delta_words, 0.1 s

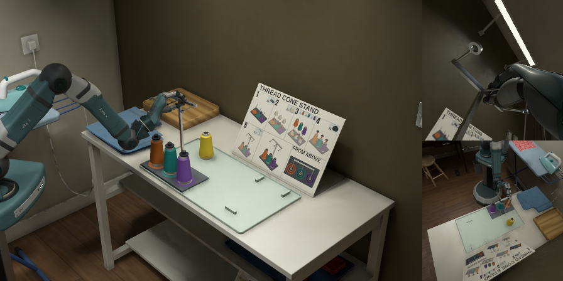R -121 978 1956, 86 12 50, 12 -99 4, 5, tips 16 37 126, 22 56 125, 5 57 125. Base. Camera 1274, -1 50 86, 100 1 0

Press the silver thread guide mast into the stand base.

R right 2 near 1 tipaway 0 close 5t501524491i498487494m500491496 B500500500
